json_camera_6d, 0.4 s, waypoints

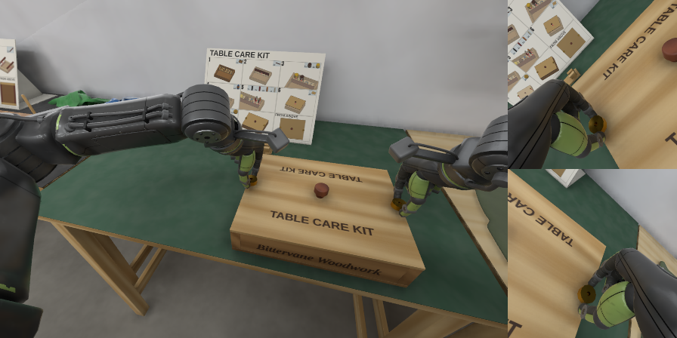R 299 67 440, 0 78 62, 23 -60 76, 16, tips 15 24 125, 15 67 125, 7 45 69, -10 42 62, -22 41 55. L -8 20 494, 0 78 63, -43 57 -70, 11, tips 15 -29 124, 15 -65 125, 7 -45 63, -10 -43 56, -22 -42 51. Base. Camera 416, 0 -78 -63
{"right": {"position": [0.299, 0.067, 0.440], "rotation": [-0.974, -0.139, 0.180, 0.228, -0.604, 0.764], "gripper": 0.016, "thumb": [0.015, 0.024, 0.125], "index": [0.015, 0.067, 0.125], "middle": [0.007, 0.045, 0.069], "ring": [-0.010, 0.042, 0.062], "little": [-0.022, 0.041, 0.055]}, "left": {"position": [-0.008, 0.020, 0.494], "rotation": [0.905, 0.267, -0.332, -0.426, 0.570, -0.702], "gripper": 0.011, "thumb": [0.015, -0.029, 0.124], "index": [0.015, -0.065, 0.125], "middle": [0.007, -0.045, 0.063], "ring": [-0.010, -0.043, 0.056], "little": [-0.022, -0.042, 0.051]}, "base": [0.000, 0.000, 0.000]}

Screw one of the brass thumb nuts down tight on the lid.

{"right": {"position": [0.299, 0.067, 0.440], "rotation": [-0.974, -0.138, 0.179, 0.226, -0.605, 0.763], "gripper": 0.007, "thumb": [-0.002, 0.032, 0.125], "index": [0.032, 0.060, 0.125], "middle": [0.007, 0.045, 0.070], "ring": [-0.010, 0.042, 0.062], "little": [-0.022, 0.041, 0.055]}, "left": {"position": [-0.008, 0.021, 0.495], "rotation": [0.905, 0.268, -0.332, -0.426, 0.570, -0.702], "gripper": 0.000, "thumb": [0.015, -0.040, 0.121], "index": [0.017, -0.053, 0.122], "middle": [0.007, -0.045, 0.063], "ring": [-0.010, -0.043, 0.056], "little": [-0.021, -0.042, 0.051]}, "base": [0.000, 0.000, 0.000]}
